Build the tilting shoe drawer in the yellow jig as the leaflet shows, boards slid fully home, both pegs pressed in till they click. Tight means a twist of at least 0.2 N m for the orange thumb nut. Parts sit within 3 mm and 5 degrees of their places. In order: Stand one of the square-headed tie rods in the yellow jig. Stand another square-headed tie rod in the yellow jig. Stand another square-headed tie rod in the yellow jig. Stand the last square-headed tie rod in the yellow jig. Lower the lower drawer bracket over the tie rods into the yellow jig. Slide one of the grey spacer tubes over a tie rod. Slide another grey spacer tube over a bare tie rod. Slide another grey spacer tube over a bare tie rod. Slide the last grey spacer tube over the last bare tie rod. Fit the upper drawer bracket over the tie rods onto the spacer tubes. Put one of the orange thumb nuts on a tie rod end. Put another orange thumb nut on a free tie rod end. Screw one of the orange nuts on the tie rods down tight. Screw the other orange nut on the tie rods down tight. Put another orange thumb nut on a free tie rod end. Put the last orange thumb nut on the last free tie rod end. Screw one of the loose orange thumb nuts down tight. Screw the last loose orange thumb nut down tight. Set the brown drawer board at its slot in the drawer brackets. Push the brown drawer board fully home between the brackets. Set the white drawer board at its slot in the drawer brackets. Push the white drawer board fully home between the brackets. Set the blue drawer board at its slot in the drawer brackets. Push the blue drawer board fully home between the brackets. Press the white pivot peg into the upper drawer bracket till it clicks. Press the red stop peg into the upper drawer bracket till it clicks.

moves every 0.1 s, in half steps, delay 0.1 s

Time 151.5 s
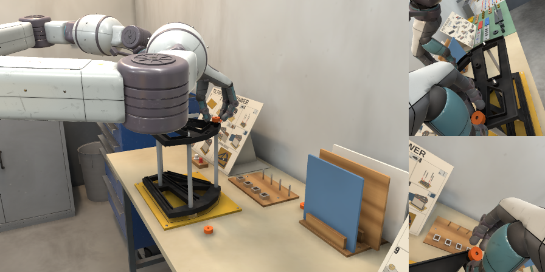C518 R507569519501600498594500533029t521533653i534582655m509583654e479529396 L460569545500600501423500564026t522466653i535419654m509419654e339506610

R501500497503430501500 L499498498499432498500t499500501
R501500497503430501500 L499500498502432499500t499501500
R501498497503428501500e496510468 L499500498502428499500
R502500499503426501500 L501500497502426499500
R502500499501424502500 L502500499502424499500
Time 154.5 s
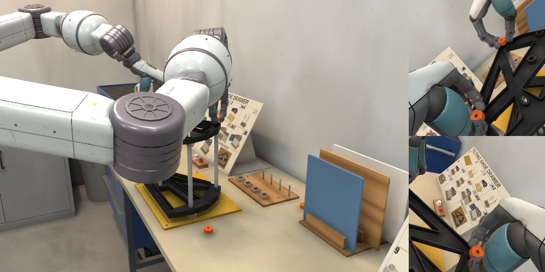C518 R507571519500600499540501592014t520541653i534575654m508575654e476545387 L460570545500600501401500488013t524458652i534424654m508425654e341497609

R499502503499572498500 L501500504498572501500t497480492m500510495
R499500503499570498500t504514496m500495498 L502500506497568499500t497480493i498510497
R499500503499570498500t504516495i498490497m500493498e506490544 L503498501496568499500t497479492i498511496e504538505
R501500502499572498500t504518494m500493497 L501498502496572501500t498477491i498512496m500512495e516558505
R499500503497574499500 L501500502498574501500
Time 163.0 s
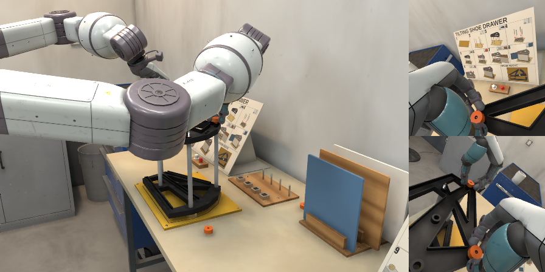C518 R508571519500600500439500579020t521538653i534578655m509578654e477542405 L461570545501600499462500408020t522463653i534422654m509422655e368503600

R497500499500584500500t503524492i498489496m499490495 L496500501500584500500t502478493i499509497m499510495
R497500499502594499500t504531488i498485495m499486493 L497500503500594500500t503469488i498515495m499514493e402512541
R496500501502592499500 L497500503499592498500t502472489m499514494
R499498503502590499500t505528489i497484495m499486494e495508458 L499498503497590499500i498515495m499515494e410506528
R499498503502586499500 L499498503497586499500
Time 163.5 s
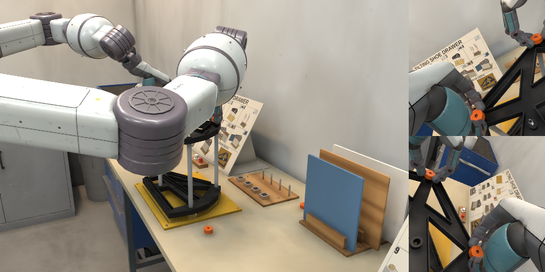C518 R508571518500600498501502600013t520542652i534576654m508575653e477543389 L460570545500600501413500450013t523458652i534423654m509425653e350505607

R499498503501582497500 L501498502497584499500t501473489e436504518
R500498500501580497500t505525491i498486495m500488495 L501498502497580499500m500513494
R498500501499578498500t505522492i498488496m500490496 L501498502497578499500t500475490i497513495
R498498501499576498500t504520493i498489496m500491496 L501498502497574499500t500476491i497512496m500512495e483512505
R499498503499574498500t504517495i498490497m500492497 L501498504496574499500t499477492m500511495
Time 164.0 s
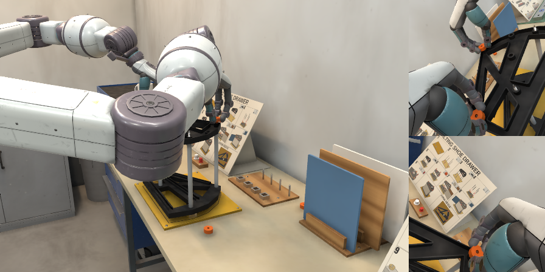C518 R507571518499600500566501576013t520542652i534576654m508575654e477544388 L460570545500600502402500518013t524458652i534424654m508425653e337507611

R501498502499574498500t504516495i498491497m500493497 L501498504498574501500t499478492i498511496e513532500
R501502502497576499500t504515495 L501500502498576501500t499479492m500510495e525560500
R499498504497576499500i498492497 L503498501498576501500t498480493i498511497m500510496
R499504503497582499500i498491497 L501504502498582501500i498510497
R501496504497592499500t503519494i498490497m500492497e495496598 L503498501498592501500t499478492i498511496e572524482
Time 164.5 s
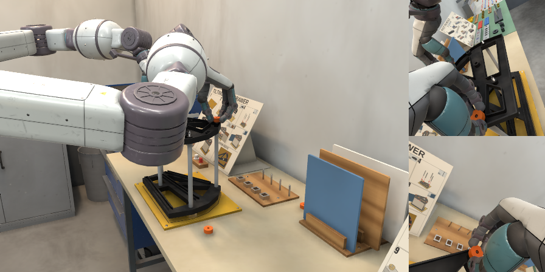C518 R507571519499600500598500521014t521541652i534576654m508575653e477543400 L460571546501600501432500573013t523458652i533424654m509425654e340516611

R501500502497590499500t502514496i499492498m500494498e496470594 L502500499499590503500t499485495i499508497m500508497
R499498503497568499500t500503499i500498499m500499499e501438565 L502498499499568503500t500497499i500502499m500502499
R500496500497538499500t500499500i500501500m500501500e505424530 L502498499501538502500t501500500i500499500m500500499
R499494498497506499500e506436500 L499496498501506502500t500501500m500499500
R497492499498476501500t501499500i500501500m500501500e507460475 L497494497501476502500i500499500m500499500
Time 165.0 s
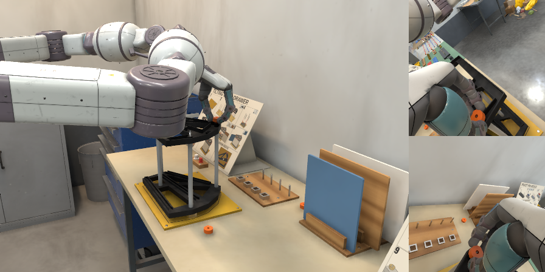C518 R508571520500600500592500461016t520540652i534577654m508576654e477534416 L461571546501600500486500599016t523460652i534423654m509424654e355520607

R499494498498440501500i500501500e509480434 L497494499501440502500t499501500i500499500m500499500
R499496496501414502500t501497500i500503500m500503500 L497494499502414499500t500503500i500497500m500497500
R498496494501408502500m500503500e505498402 L497494499501408497500i499496500m500497500
R498496494503416501500m500503500 L497496497499416498500
R501498497503420501500 L499498498499422498500i499500500
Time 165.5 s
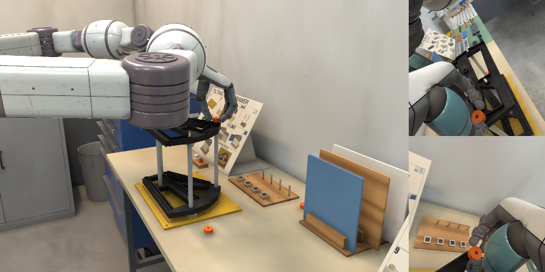C518 R507570519500600498600500510023t521536652i534580654m508579654e479529402 L460570546500600501441499581023t523463653i534419654m509420654e343516610

R502502499503422501500m500501500e497510430 L500502500499422498500i500502500e464474505
R504502499503424501500t500499501i499501500m500501501 L502502499499424498500
R501500497503426501500m501501501 L499500498499424498500t499501500i501500500
R501500497503424501500m501501500 L499498498501424497500m500499500
R502498499503420501500t500499500e495510472 L499498498501420497500t499502500
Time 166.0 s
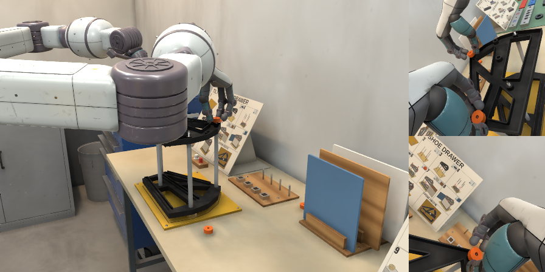C518 R507570519501600498572501569026t521535653i533581654m509581655e478530387 L460570545500600500404500527024t523464653i533420654m509420654e336511612

R504500499503418501500m500501500 L502500499502418499500i500499500m500499500
R504500499501416502500 L502500499502416499500
R504502499501416504500 L504502499502416499500
R503500501501414504500 L504500499502414499500
R503500501501412502500 L504500499503410501500
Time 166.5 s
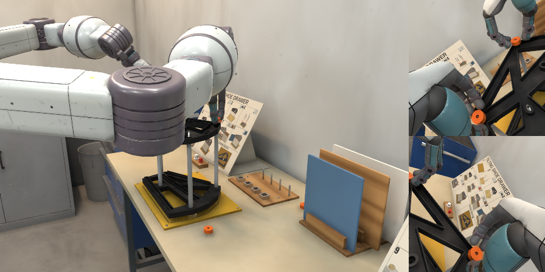C518 R507570518501600498511501599027t521534653i533582655m509582654e478534385 L460569545501600499409500459027t522466653i534419654m509418654e346509609

R501502502501406502500e500540588 L502500499503406501500e603484459
R503502501501414502500t500503500i500498500m500497500e496548600 L502502499503414501500t499499500i500501500m500502500
R501506502499436503500t500505500i500495500m500495500 L502504499503438501500t499497500i500503500m500504500
R501504502498462501500m500495500 L502504499503462503500m500504500
R498502501498482501500t500504500i500496500m500496500 Lt500497500i500503500m500504500
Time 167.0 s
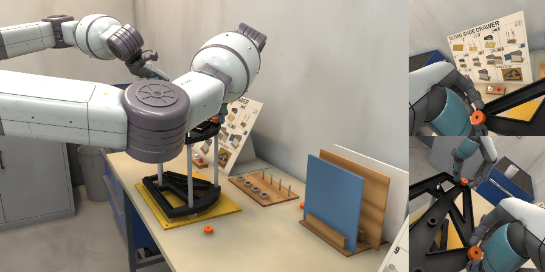C518 R508570518500600500447500585025t521535653i533580655m509581655e477542403 L461570545502600499454500411026t522465653i534419654m509419654e366507602

Rt501509498i500496499m500497499 L497500499503494501500i500503500m500503500
Rt502519494i499492497m499492496 Lt500498500i500503500
Rt503526491i498488496m499489495 L500500500500500500500i499500500
R500500500t502523492 Lt501490498i499503499m500505498
Rt503525490i498487495m500489495 Lt502483495i499506498m500508496
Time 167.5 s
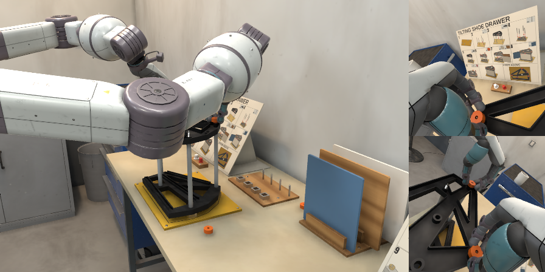C518 R508571518500600499437501578015t521541652i534577654m508575654e477542406 L461570545501600500464500407019t521463653i534423654m509424655e369507600

R498500501500508500500t503524491m500490495 L500500500500508500500t502482494i499508497m499509496
R498498501500520500500t503526490i498485495m499488495 L499500498500520500500t502481494i499509497m499510496
R499498498499546498500t503527490i497485495m499487495 L499498498500546500500t501481494m499510496
R497498499499574498500 L497498499500574500500t501480493i498510497m500511495e422502537
R496498499502592499500t505526491m500488496 L497498503499592498500t501478492i498511497m500512495
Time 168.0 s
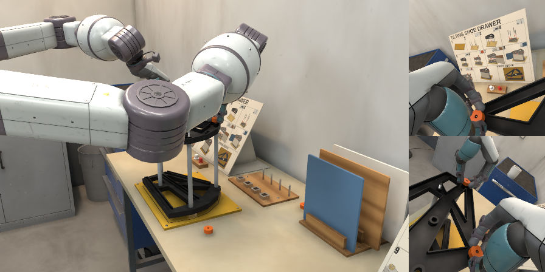C518 R508571519500600499450501586013t520542652i534576654m508575653e477543402 L461570544500600500451500413014t523459652i534424654m508425654e365507602

R496500499502594499500t505524492i498487496m500489496 L496498501497594499500t501475491i498513496m500514494e401508537
R496500501502590499500t505522493i498488497m500490496e496506447 L497498503497592499500t501472489i498515495m499515493e407508531
R499500503501588497500t504520493i498490497m500492496 L499498503497588499500e417498524
R499500503501586497500t504517495i498491497m500493497 L501500504497586499500t500473489i498513495m499514494
R500500500501584497500t503513496i499493498m500495498 L501498502497584499500t500475491i498512496m500513495
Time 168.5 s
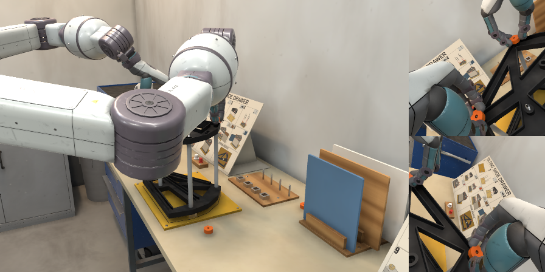C518 R507571519500600499525501597014t520541653i534576654m509575654e477544387 L460570545500600501404500473013t523459652i534425654m508426654e344508610

R500500500502580499500t503511497i499494498m500495498 L501498502497580499500t499476491i498511496m500512495e463512509
R499500503499576498500m500496498 L501498502496576499500t499478492
R499500503499574498500 L501498504496572499500t499480493i498509497m499511495
R499500503499574498500i498493498m500495498 L501500502498572501500t498482494i498508497m499510496
R501500502499574498500t504514496i498492498m500494498 L501500502498574501500t498484495i498508498m499509496e522534497
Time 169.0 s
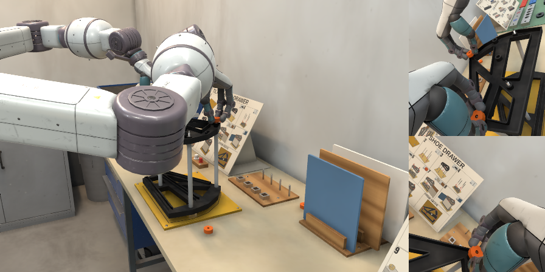C518 R507571519500600500580500560015t520541653i534576654m509576654e477543390 L460570545501600501408500539013t523459652i534425654m509426654e336511612

R501500502497574499500t504516495i498491497m499493497 L502498499498576501500i498508498m500509496e536550495
R501500502497578499500 L503500501498578501500t498483494
R499502503497586499500t504515496m500494498 L501502502499586503500
R499498504497594499500t503513497i499493498e496482600 L501498502499592503500t499485496i499507498m500508497
R501500504496578499500t501505499i499497499m500498499e499450578 L502500499499578503500t499494499i500503499m500503499
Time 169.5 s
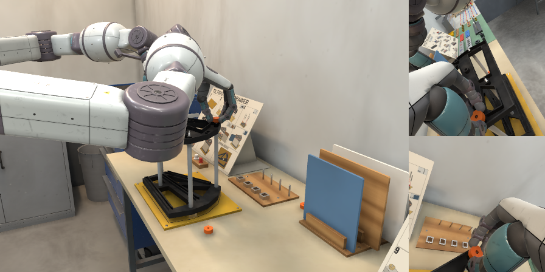C518 R507570519500600501600500497014t521541653i534576654m508575654e477543407 L460571546502600501451500587014t522460652i533425654m509425654e345521610

R501498502496552499500t500500499i499500500m499500500e504426547 L502498499501552502500t500501500i500499500m499500500
R499496498497518499500t500500499i500501500m499501500e506428506 L499496498501516502500m500499500
R497494497498488501500t501500500i500501500 L499496496501488502500
R499492496498452501500t501500500i500501500m500501500e507474450 L497494499503452501500t500500499i500499500m500499500
R499496498500422500500t500498500i500502500m501503500e508488418 L497496499503422501500t500502500i500498500m500498500
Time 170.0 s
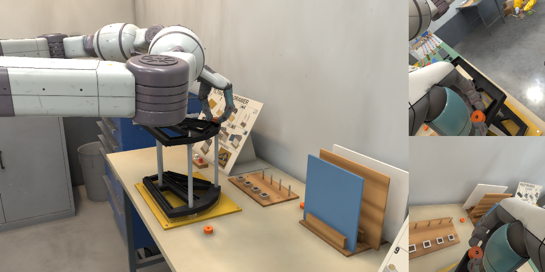C518 R507570519500600499593499464018t520539653i534578655m508576654e477530415 L461570546501600500483500599018t522462653i534423654m508424655e354523607

R501496496500410500500t500497500i500504500m501505500 L497496499500408500500t500503500i500496500m500496499
R499498496503412501500t500497500 L497496497499412498500t500503500e434472517
R499500498503418501500i500502500m500501500 L499498498499420496500t500501500
R501500497503422501500m500501500e498506425 L500498500499422496500m500501500
R503500497503424501500 L500502500499424498500m500500501
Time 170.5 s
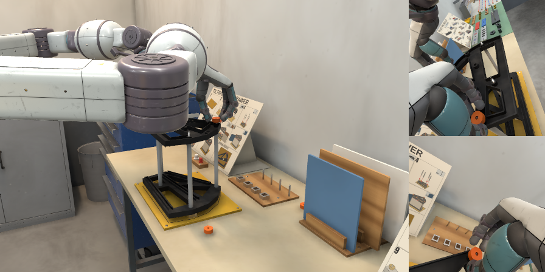C518 R507570519501600498595500531026t521535653i534582655m509581654e479529396 L460569545500600501425499566025t522465652i534419654m508420654e340517611

R501500497503424501500t501499500 L500500500499424498500m500499500
R501500497503424501500 L501498497499424498500t499501500m500498500
R502500499501422502500e496506468 L501500497500422500500t499501501i500499500
R504498499501420504500 L501500497502420499500
R504500499501418504500 L501500497502418499500
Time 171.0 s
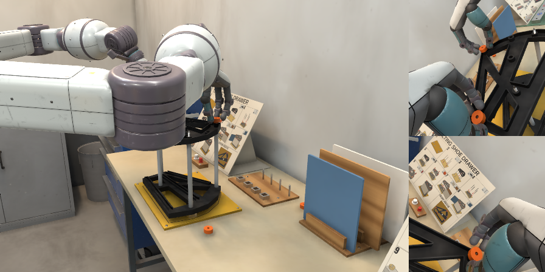C518 R507570519501600498556501583027t521534653i534582655m509582654e478531384 L460570545500600499400500506026t522465653i534419654m508418654e337514612

R504500499503416503500 L501498497502416499500
R503500501503414501500 L504498499502414499500
R503500501501412502500 L504500499503412501500e591488469
R503500501501408502500e501532577 L502502499503408501500
R503502501501408502500i500498500e496550600 L502500499503408501500t500497500i500501500m501501500
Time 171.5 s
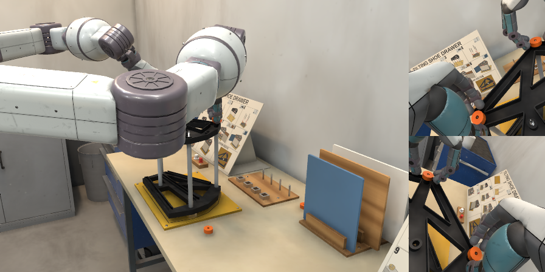C518 R507570518501600499487501599027t521534653i534582655m509582654e478536389 L460569544501600499421500439027t521466654i534418654m508418654e352512608

R501506502499426503500t500504501i500495500m500496501 L502504499504426501500t500494500i500505500m501504500
R499508503498452501500i500495500 L502504499503452503500t500494500e556484472
R500502500498486501500t500504500i500495500m500495500 L500504500503486501500i500505500m500504500
R497502499498516501500t500505499i500497499 L497498499503516501500t500495498i500501499m499501499
R497498499498552501500t501515496i499493498m500494497 L496500499502552499500t502483494i499507497m499507497e450494522
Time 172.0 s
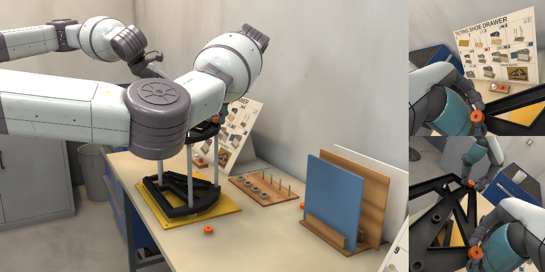C518 R508571519500600500439500579020t521537654i534577655m509578655e477542405 L461570545501600499462500408019t521461654i534422655m509422654e368510601

R497500499499580498500t502523492i498490496m499491495 L496500501500580500500t503473490i498512496m499511495
R497498499501594497500t503524492i498489496m499489495 L497498503500592500500t503472489i498513495m499513494
R496498499502594499500t504524492i498487496 L496498501500592500500t502472489i497514495m499514494e406516536
R496498501502590499500t505525490i498486495m500488495e494512454 L498496501497590499500t502472489i497515495
R498498501502586499500i497486495m500487495 L499496503497588499500
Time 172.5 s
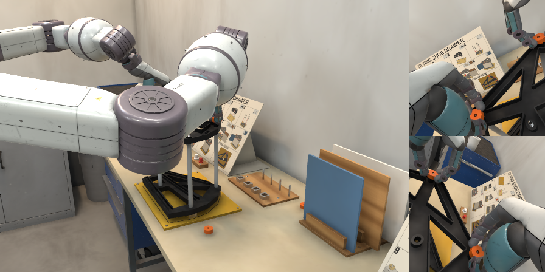C518 R508571518500600498490502599014t520541652i534576654m508576653e477543390 L460571544500600501419500441013t523457652i534424654m508423653e351511608

R499498503501584497500t506523492i497487496m500488496 L499498504497586499500e429510520
R500498500501584497500t506522493m499489496 L499498504496584499500
R498498501501580497500t505521493i498488496m499490496 L501498504496580499500t501474489i498514495m500512495
R499498503499578498500t505519494i498490497m500492497 L503496503497576499500
R501498502499576498500t504515496i498492498m500494498e503488543 L503496503497574499500t500476491i498513496m501511496e496508501
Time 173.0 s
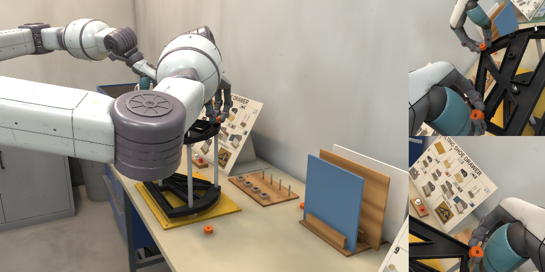C518 R507571518500600500565500576013t520541652i534575654m508575654e477544387 L460571545500600501402500517013t523457652i533424654m508424653e337513612

R501498502499576498500t504513497i498493498m500495498 L501498502497576499500
R501498502497576499500t504511497i498493498m500496498 L501498502498578501500e528544495
R499500503497578499500t503509498i499494498 L500500500498578501500t500478492i498512496e544576493
R499498504497584499500t503507498i499495498m500498499 L503500501499582503500t499480493i498510497m499510496
R501498504497592499500t503506498e494496596 L503500501499590503500t499481493i498509497m499509496
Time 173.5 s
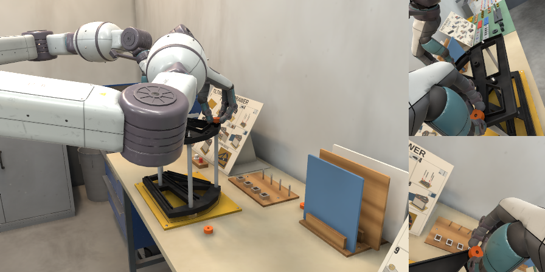C518 R507571519500600500598500521015t521540653i534576655m508575654e477543400 L460571545501600501432500573013t522457652i534424654m509423654e341522611

R499498503497590499500t502504499i499497499m500499500e495468592 L503496501499590503500t499488496i499506498m500506497e580526473
R498498501497568499500t500501500i500499500m500499500e501438563 L502498499499570503500t500497499i500502499m501502499
R497498499497542499500t500501500i500501500m500501500e504432534 L499500498501542502500t501500500i501500500m501500500
R499496498t501500500 L499496498501518502500t501500500i500499500m500499500
R499498498498506501500t501500500i500501500m500501500 Lt500500499m500499500
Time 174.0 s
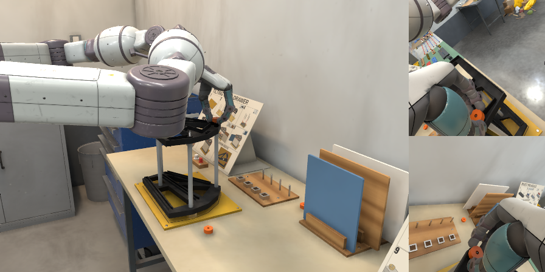C518 R507571519500600500592500460017t520538653i534576655m508576654e477534417 L461571546501600500487500599016t522459653i534423654m509422654e356529607

Rt500499500i500501500m500501500 Lt499500500i499499500m500499500
Rt500496500i500504500m500504500 L500500500500500500500t499503500i500496500m500496500
Rt500495500i499506500m500506500 Lt499503500i500496500m500496500
Ri499504500m500504500
R500498500500498500500t501499500 L500498500500498500500t500502500i499500500m500499500
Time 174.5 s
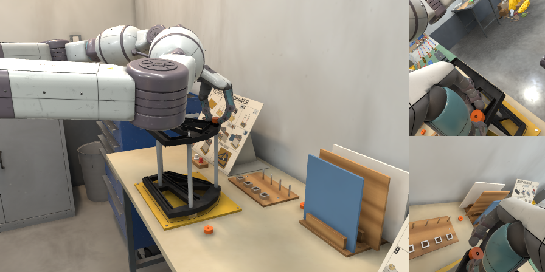C518 R507571519500600499591500458025t521535653i534581655m508581654e477533417 L461571546501600500490500599023t522462653i534419654m509418654e357529606

R500496500500488500500e504478486 L500496500500488500500t500503500i500501500m500501500
R500494500500470500500m501500500 L500494500500470500500
R499492498500442500500e509476436 L497494499500442500500
R497496499500416500500e508490412 L497496497500418500500i500499500
R499496496502408499500 L497498497499408498500
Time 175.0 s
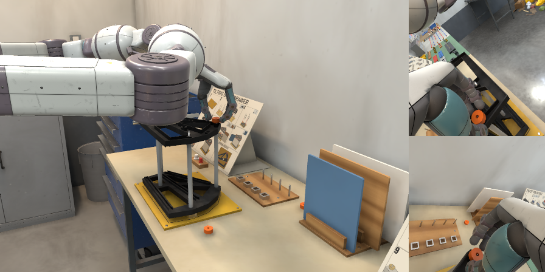C518 R507570520500600499597500477028t522534653i533582655m509582654e478529412 L461570546500600501470499595026t522465653i534419654m509418654e352528608

R499498496503410501500e500504408 L499498496499412498500
R501502496503416501500 L499500498499416498500
R502500499503418501500 L500500500499418498500t500501501
R502502499503420501500e495510439 L499502498499420498500
R502500499503420501500 L499500498501420497500
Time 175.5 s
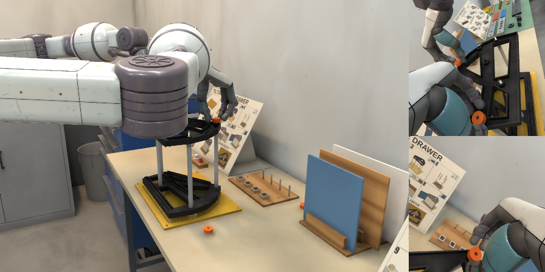C518 R507570519501600498587500550028t522534653i533582655m509582654e478530391 L460569545500600500413500550027t522466653i534418654m509418654e338523612

R501498497503418501500 L501498497502418499500
R501498497501416504500 L501500497502416499500
R504500499501414504500 L501500497502416499500
R504502501501416504500e499518511 L502500499502416499500
R503502501503416501500 L502500499502416499500
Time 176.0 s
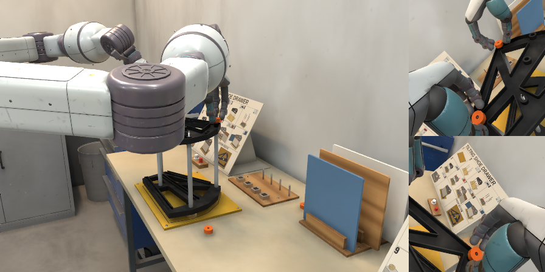C518 R507570518501600498540501592028t522534653i533582655m509582654e478532384 L460569545500600500401500489028t522466654i534418654m509418654e341522611

R503498501503416501500 L501500497502416499500
R502500499501412502500 L501502497503412501500e596492466
R503500501499408503500e498544595 L504502499503408501500t500498500i500499501m500499501
R501502502499420503500t500504500i500496500m500496500e495548598 L504502499503420503500t500495500i500502501m500503501e591486461
R499510503499444503500t500505500i500495500m500495500 L502506499503444503500t500494499i500505500m500505500e564488470
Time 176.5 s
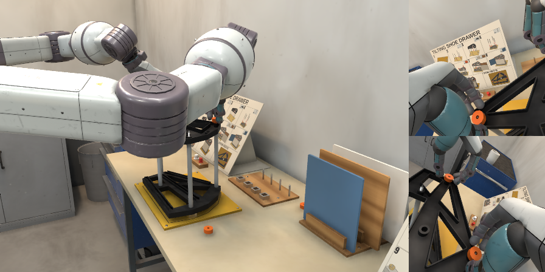C518 R508569518501600500460501592028t522534653i533582655m509582654e478539396 L461569544502600499440500420028t522466654i534417654m509418654e361521605

R500504500498476501500t500505500i500495500m500495500 L498504501503476503500t500495500i500507500m500506500
R498498501498506501500t500501500i500499500m499500500 L496500499503506501500t500495499i499503499m500502499
R496500499498540501500t501513496i499494498m499495498 L495500497503540501500t501484495i498507498m500507497
R497500499499572498500t502525491i498488496m499489495 L498500501500572500500t503472489i498512495m499512494e427496533
R497500499499592498500t504531487i498484494m499485493 L499500503500590500500t502471489i498514495m499514494
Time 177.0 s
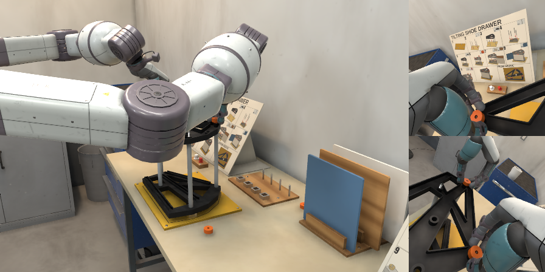C518 R508571519500600499448501586018t522539653i533578655m509578654e477543402 L461570544501600500452501412017t522460653i533423654m509422654e366519603

R496498499502596499500t505529489 L497498503499594498500t501472489i498515495m499514494e399502538
R496498501502592499500i498484494e495504445 L496498501497592499500t501472489m500514494
R496498501502588499500 L499498503497590499500
R499498503502586499500i497485495m500487495 L499498503497588499500t500473489
R499498503501586497500t505526490i497486495m500488495 L499498503497586499500t500475491i498512496m499512495e443506514
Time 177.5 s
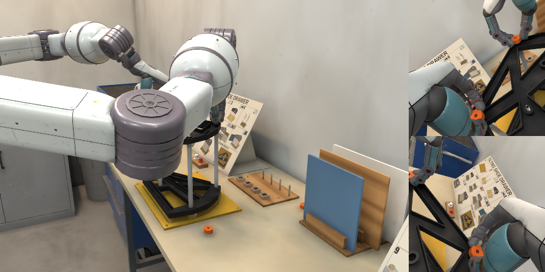C518 R507571518500600498523502597013t520542652i535576654m508575653e476544387 L460570545500600501404500471013t524457652i534424654m509424654e345520610

R499498503501584497500t506524491i497487496m500489496 L501498502497584499500t499477491i498511496
R498498501501582497500t505523492m500490496 L501498504497582499500t499478492m500511495
R499498503499582498500t505522492i497488496 L501498504496582499500t498480493i498510497m500510496
R499498503499582498500t505520493i497488496m499491496 L501498502496580501500e510510499
R499498504499580498500t505519494i497489497 L503498501498580501500e531528492
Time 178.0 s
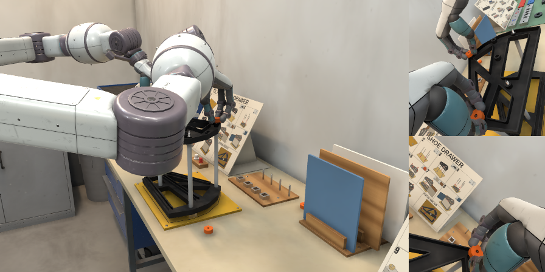C518 R507571518499600500581501558013t521542652i534576654m509576653e477543391 L460571545501600501409500541013t524458652i534424654m508424654e337522612

R501498502497580499500t504518494i498489496m499492497 L503498501498580501500t498481493i498509497m500509496e546558488
R501498502497588499500t504518494 L503498501498590501500e568590477
R499502503497600499500e494498607 L501502502499600503500t498482494e589584468
R499498504497592499500t502509498i499495499m500496499e496466594 L503500501498592501500t499491497i499505498m500505498
R499498504497564499500t501500500i499500500m500500499e501436563 L502500499501564502500t501500500i501500500m500501500
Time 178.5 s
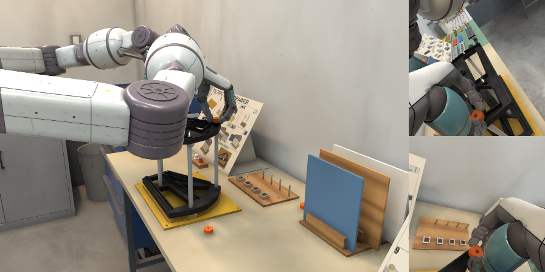C518 R507571519499600501599501488014t521542652i534576654m508575653e477543409 L460571546501600501460500592014t523458652i534424654m508423654e349536608

R499494498t500499500i500501500m500501500e507422521 L499496498t500501500i500499500m500499500
R499492496497498499500i500501500e506442494 L499494496501498502500
R499492496497464499500t501500500i500501500m500501500e508468460 L499494496501464502500t499500500i499499500m500499500
R499492498500428500500t501500500i500501500m500501500e508484426 L499494498500428500500t499501500i500499500m500499500
R499498496501408502500t500497500i499504500m500504500e507496401 L497498499500406500500t500503500i500496500m500496500e417474530
